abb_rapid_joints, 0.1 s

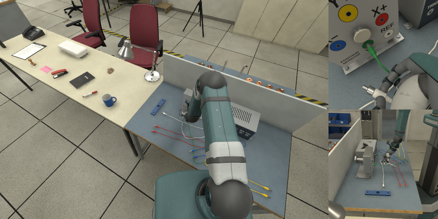R joints 0 68 102 -20 103, 618 32 103, 50 59 -63, 15 -78 -61, 2, tips 18 34 106, 20 55 109, 7 46 62. Torso joints 867. Base. Camera 13 172 1010, 59 -1 -81, -1 -100 0
MoveAbsJ [-0.2,68.5,102.1,-20.0,102.6], vmax, fine, tool0;
g_MoveTo 1.6;
Set_thumb [18.5,34.0,106.2];
Set_index [19.8,55.4,108.8];
Set_middle [6.6,45.7,61.6];
Set_torso [867.3];
Set_base [0.0,0.0,0.0];

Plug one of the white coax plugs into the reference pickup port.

MoveAbsJ [2.3,69.3,101.5,-16.7,113.4], vmax, fine, tool0;
g_MoveTo 0.1;
Set_thumb [18.5,39.0,103.2];
Set_index [20.8,44.4,101.8];
Set_middle [6.6,45.6,62.7];
Set_base [0.1,0.0,0.0];
